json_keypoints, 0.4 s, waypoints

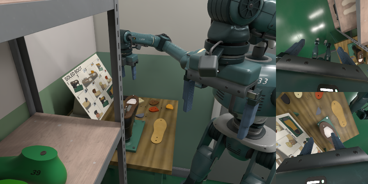R 253 -510 316, -11 0 -99, -26 97 3, 59. L 532 115 497, 0 0 -100, 0 -100 0, 110. Base. Camera 867 277 730, -58 -68 -45, -75 66 -1
{"right": {"points": [265.8, -509.4, 435.4, 263.2, -547.8, 315.1, 242.6, -471.3, 317.2]}, "left": {"points": [531.4, 114.7, 617.4, 531.5, 49.7, 497.4, 531.5, 179.7, 497.3]}, "base": [0.0, 0.0, 0.000]}

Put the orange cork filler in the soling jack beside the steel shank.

{"right": {"points": [190.5, -522.4, 367.2, 166.8, -546.8, 245.4, 198.8, -474.4, 250.5]}, "left": {"points": [530.5, 114.8, 617.9, 530.7, 49.8, 497.9, 530.7, 179.8, 497.9]}, "base": [0.1, 0.1, 0.000]}
